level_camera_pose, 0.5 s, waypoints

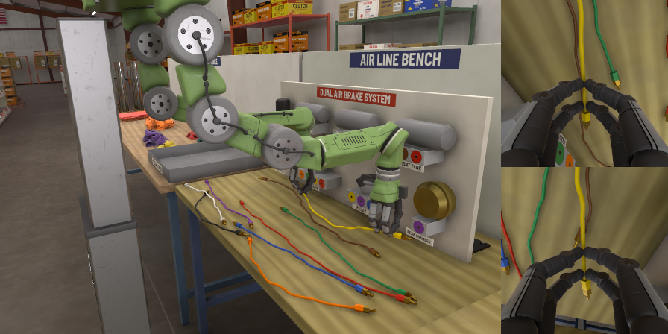R 349 476 955, 0 100 0, 71 0 71, 0, tips 18 -8 145, 18 6 144, -18 8 146, -18 -8 145. L 168 475 1306, 0 100 2, -100 0 -5, 0, tips 18 7 148, 18 -8 148, -18 -7 149, -18 10 149. Base. Camera 1360, -1 28 96, 100 4 0
R587619489500600500571500571000t500500500i500500500m500500500r500500500 L542619577500600502400500495000t500500500i500500500m500500500r500500500 B500500500

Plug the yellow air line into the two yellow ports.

R576610512499600500524500597000t500514493i500483490m500478489r500521489 L536615583502600504413500549001t500479489i500529483m500530482r500470483
